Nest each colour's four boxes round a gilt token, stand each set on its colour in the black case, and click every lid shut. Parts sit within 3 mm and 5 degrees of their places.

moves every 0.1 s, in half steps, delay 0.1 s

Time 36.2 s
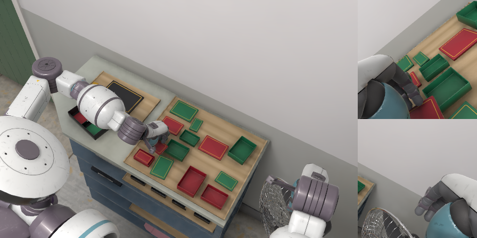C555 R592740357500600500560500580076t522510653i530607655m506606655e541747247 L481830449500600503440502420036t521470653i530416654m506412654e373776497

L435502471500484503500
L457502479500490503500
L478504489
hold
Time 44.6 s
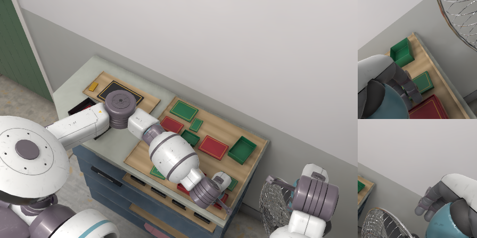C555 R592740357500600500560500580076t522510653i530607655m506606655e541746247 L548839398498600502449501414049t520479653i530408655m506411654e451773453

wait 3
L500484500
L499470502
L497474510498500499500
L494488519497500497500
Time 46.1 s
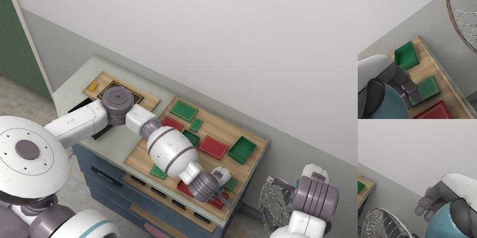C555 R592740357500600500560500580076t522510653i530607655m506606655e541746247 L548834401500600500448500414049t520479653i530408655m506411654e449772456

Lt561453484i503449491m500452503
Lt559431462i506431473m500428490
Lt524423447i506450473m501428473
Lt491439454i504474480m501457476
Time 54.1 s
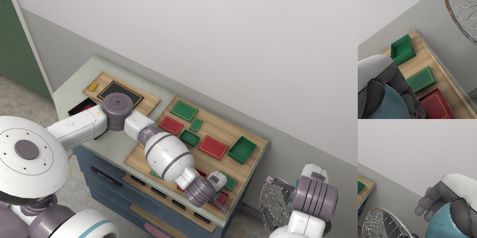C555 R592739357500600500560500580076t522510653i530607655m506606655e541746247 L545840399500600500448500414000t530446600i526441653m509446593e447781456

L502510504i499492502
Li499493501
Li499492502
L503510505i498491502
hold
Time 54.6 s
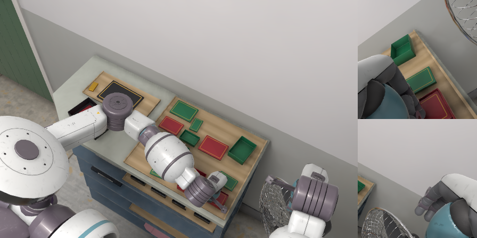C555 R592740357500600500560500580076t522510653i530607655m506606655e541746247 L545840399500600500448500414000t530446600i526441653m509446593e447781456

L505510504
hold
hold
Li499492502
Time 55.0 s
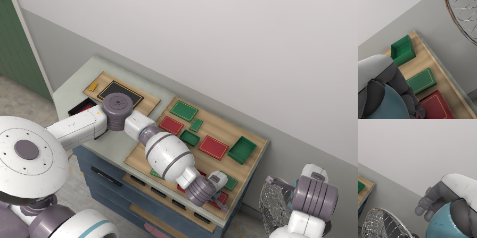C555 R592740357500600500560500580076t522510653i530607655m506606655e541746247 L546840400500600500448500414000t530446600i526440654m509446593e448781456

L499508502
L499500502
L500492503
L502492501
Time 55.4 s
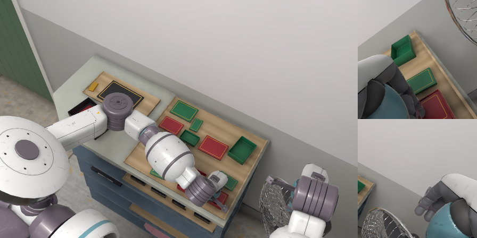C555 R593740357500600500560500580076t522510653i530607655m506606655e541747247 L546840400500600500448500414000t530446600i525436655m509446593e448780456

Li500501500
Li500503499
Li500503499
L500498500i500502499
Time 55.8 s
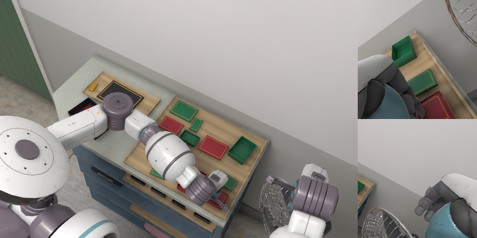C555 R592740357500600500560500580076t522510653i530607655m506606655e541746247 L546839400500600500449500414000t530446600i526439654m509446593e448780456

L500488500
L500476500
L500472500i500502500e502478504
L500476500e503478503
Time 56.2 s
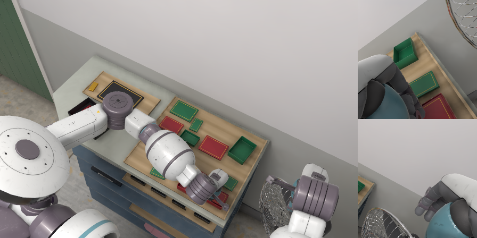C555 R592740357500600500560500580076t522510653i530607655m506606655e541746247 L546835400500600500448500414000t530446600i526440653m509446593e448777457

L500486500i500501500e499494502
Li500499500e499500502
hold
hold
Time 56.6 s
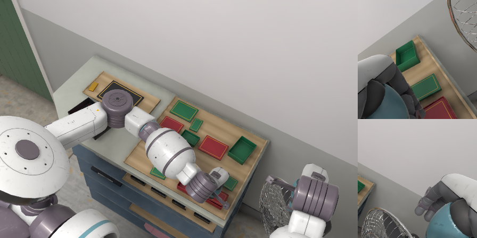C555 R592740357500600499560500580076t522510653i530607655m506606655e541747247 L545833400500600500448500414000t530446600i526441653m509446593e448776457

L502498501i500499501
Lt500498506i499488503m499500504
Lt497509535i498471505m498495525
Lt494539551i501450503m497467551
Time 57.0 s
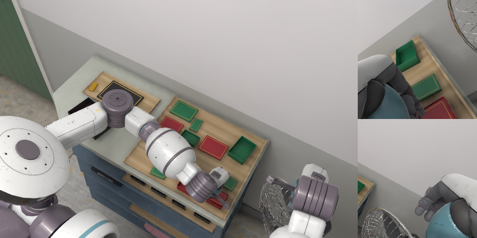C555 R592740357500600500560500580076t522510653i530607655m506606655e541746247 L546833400500600500449500414000t528449624i524419658m507444612e448776457

Lt493562540i503445497m498437552
Lt495553517i504465496m499440531
Lt498531501i504481496m500463508
Lt499512498m500482500
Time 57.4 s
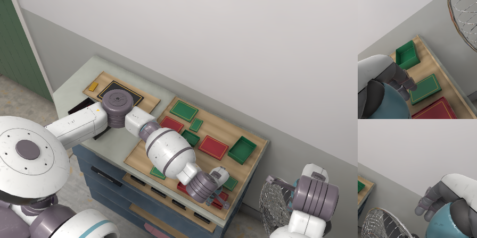C555 R592740357500600500560500580076t522510653i530607655m506606655e541746247 L546833400500600500448500414111t522509653i529374655m506380655e448776457

Lt500505498m500490499
hold
L497500503t500499501i500501501m500502500
L490500518t499495501i500505501m500507500
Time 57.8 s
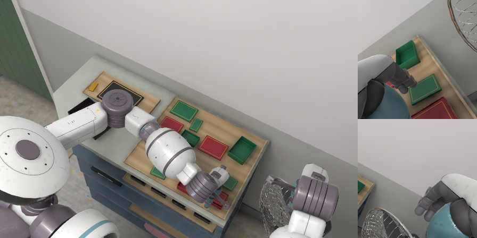C555 R592740357500600500560500580076t522510653i530607655m506606655e541746247 L546833400500600500448500414119t522513652i530371654m506371654e448776457

L482500537t499491501i500508501m500510500
L469502561t500490501i500508500m500511500
L459502578t500490500i500504498m500511500e441496557
L456502589t500490500i500503498m500510500e435488560
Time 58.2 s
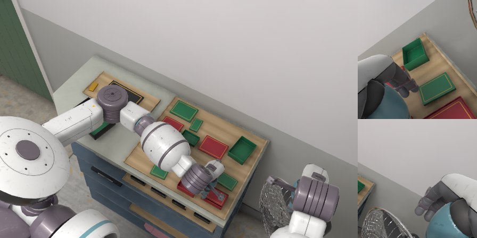C555 R593740357500600500560500580076t522510653i530607655m506606655e541747247 L539833412500600500448500414096t521501653i530384656m506385654e439776466

L456500591502500501500t500490500i500504499m500510500
L453502592t500490500i500507500m500510500
L453500592t500489500i500510500m500505500e426492553
L455502593t500496500i500510500m500505500e423490550
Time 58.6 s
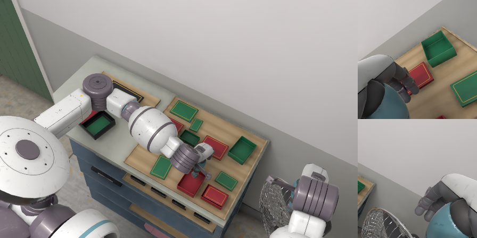C555 R593740357500600500560500580076t522510653i530607655m506606655e541747247 L529833433500600501448501414073t521488653i530391655m506397654e423775479

L455500593t500497500i500504500e421492546
L453502592500500503500t500498500i500504500e422494542
L453502592t500497500e424494537
L453502592t501486499i500510499m500505499e420494535
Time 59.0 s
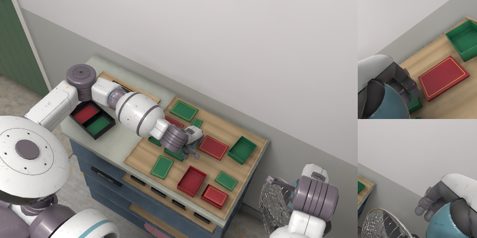C555 R592740357500600500560500580076t522510653i530607655m506606655e541747247 L519834453499600501448500414065t521484653i530398655m506400654e406773488

L453500592502500501500t500499500i500502500m499500500e420490532
L453502592t500503500m500499500e425494526
L455502590e425496523
L457502587e428492520
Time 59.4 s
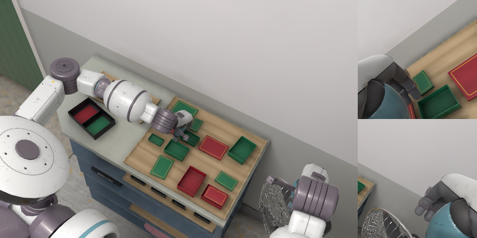C555 R592740357500600500560500580076t522510653i530607655m506606655e541747247 L509834473498600502448500415062t522483653i530401655m506400654e389772494

L460500581
L468500562
L479500543502500501500
L490500521
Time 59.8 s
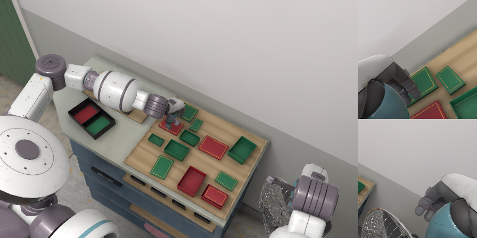C555 R592740357500600500560500580076t522510653i530607655m506606655e541747247 L502834487498600502448501415063t522483653i530400655m506400654e378771496

L498500506
hold
hold
L500518500
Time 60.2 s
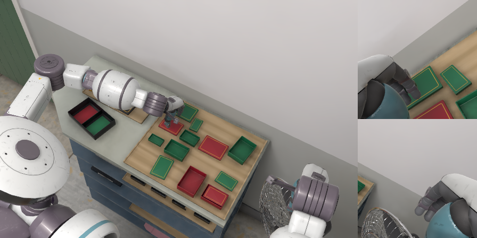C555 R593740357500600500560500580076t522510653i530607655m506606655e541746247 L502834488497600503448501415063t522483653i530400655m506400654e378771497

L501536498500498500500
L501544498e501518498
L501538498e501514498
L501528498e501512498
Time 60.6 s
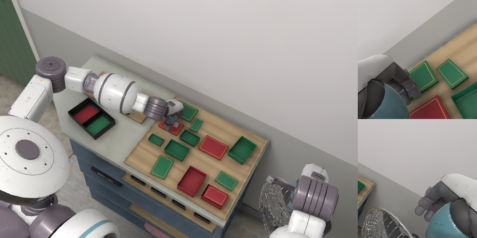C555 R593740357500600499560500580076t522510653i530607655m506606655e541746247 L502842488497600502449501414063t522483653i530400655m506400654e378775496

L500520500
L500510500
hold
hold
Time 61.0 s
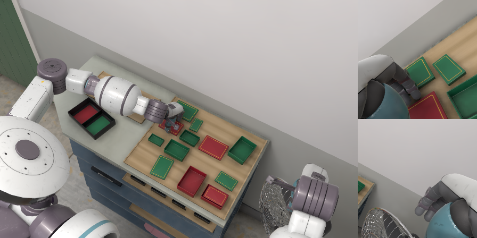C555 R592740357500600500560500580076t522510653i530607655m506606655e541746247 L502845488497600502449501414063t521483653i530400655m506400654e378776496

L500502500t500498500i500502500m500501500
Lt500494500i500505500m500505500
Lt500491500i500508500m500508500
Lt500489500i500506500m500510500
Lt500489500i500499500m500502500
Lt500501500i500501500
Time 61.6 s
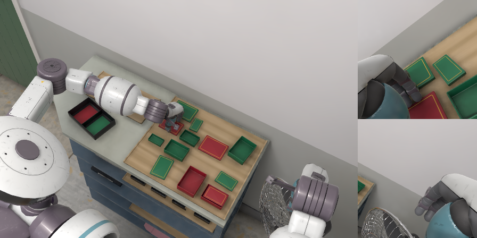C555 R592740357500600500560500580076t522510653i530607655m506606655e541746247 L502845488497600502449501414050t521477654i530407655m506406655e378776496

Lt500496499i500505499m500503499
Lt501490498i500509499m500505499
Lt501486497i500510498m500506498
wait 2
L500500500m500506499
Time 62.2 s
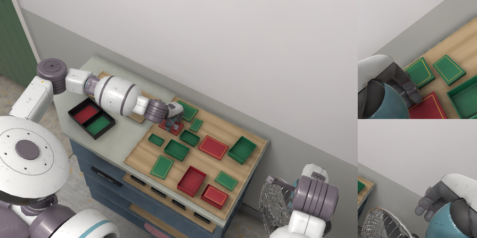C555 R592740357500600500560500580076t522510653i530607655m506606655e541746247 L502845488498600502449501414049t521477653i530410654m506406654e378776496

L500496500
L500484500
L501468498
L503446490e503472503
L511434475e516464500
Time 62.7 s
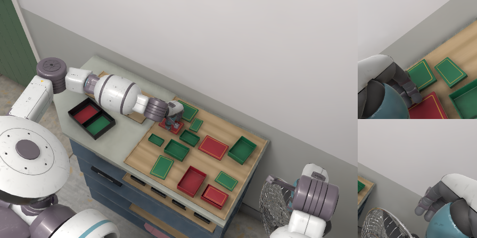C555 R592740357500600500560500580076t522510653i530607655m506606655e541746247 L502840488497600502449501414049t521477653i530410654m506406655e379773496

L528444448e538472496
L541470422e563488488
L547488408e577500481
L549494408e580502477
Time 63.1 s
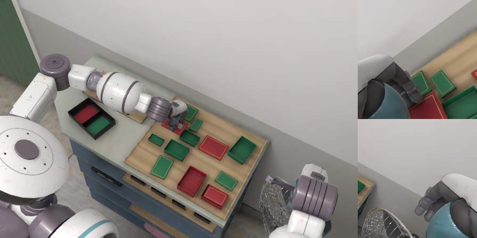C555 R592740357500600499560500580076t522510653i530607655m506606655e541746247 L508830475498600502449501414049t521477653i530410654m506406655e391770494

L548500407e580502474
L546500406e581504469
L546498406e582504465
L548498407e579504462
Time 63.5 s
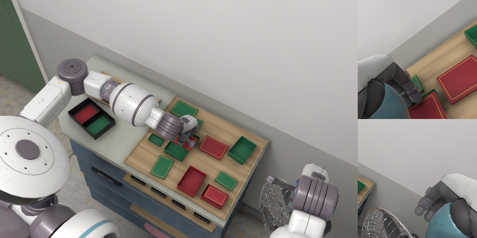C555 R592740357500600499560501580076t522510653i530607655m506606655e541746247 L519830454497600502449501414049t521477653i530410654m506406655e408771487

L548498407e580504458
L548498407e577506456
L548500407e580504450
L548498407e578502446
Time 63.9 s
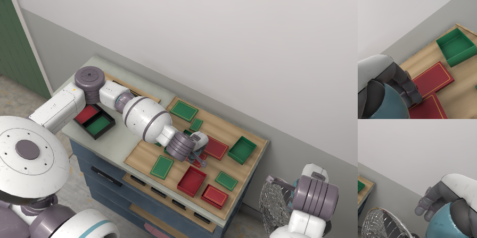C555 R593740357500600499560501580076t522510653i530607655m506606655e541746247 L529829433497600502449501414049t521477653i530410654m506406655e426771477

L546498406e576502441
L545498407e569506441
L544500411500500497500e566506438
L540498419e561500441
